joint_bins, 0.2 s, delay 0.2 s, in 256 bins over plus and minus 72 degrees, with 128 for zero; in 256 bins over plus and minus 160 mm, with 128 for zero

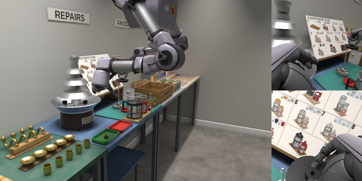R joints -24 47 111 54 -42 11, 384 -390 225, -2 31 -95, 100 8 0, 9, tips 16 31 124, 22 64 125, 5 45 63, -12 43 56, -28 40 51. L joints -45 6 131 69 -55 -30, 200 83 241, -6 -73 -68, -92 31 -25, 96, tips 15 11 123, 26 -103 125, 5 -104 125, -16 -104 122, -40 -101 104. Torso joints 647. Base. Camera -425 1047 513, 42 -88 -23, -90 -44 1

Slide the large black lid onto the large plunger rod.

130 123 130 127 123 129 0 128 128 128 128 128 128 128 128 129 128 128 128 128 128 128 128 128 128 128 128 128 255 128 128 128 128 128 128 128 128 128 128 128 128 128 128 128 128 128 128 128
